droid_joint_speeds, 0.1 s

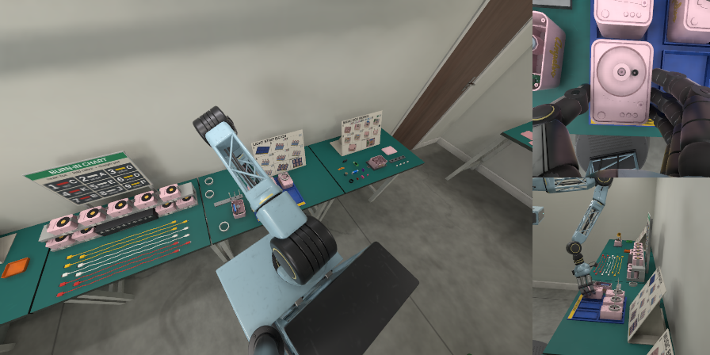R joints -3 75 -19 133 164 51 -63, 481 -141 863, 38 -9 -92, -22 -98 0, 76, tips 0 -52 176, 30 48 178, 0 48 178, -30 48 178. Torso joints 794. Camera 1 161 1937, 49 -34 -80, -57 -82 0

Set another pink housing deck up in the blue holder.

[-0.03, 0.09, 0.00, -0.03, 0.10, 0.11, -0.03, 0.60, 0.000, 0.000, 0.000, 0.000, 0.000, 0.000, 0.000, 0.000, 0.000, 0.000, 0.000, 0.000, 0.000]
